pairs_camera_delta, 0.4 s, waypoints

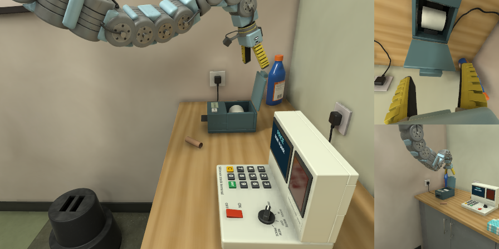R 270 -237 895, 38 75 54, -38 -41 83, 85. Base. Camera 482, -6 -89 -45

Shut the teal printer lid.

position x=+20 y=+1 z=-5 rotation rx=+0.3 ry=+14.9 rz=+8.1 grip=-1 | base forward=+0 left=+0 turn_left=+0.0
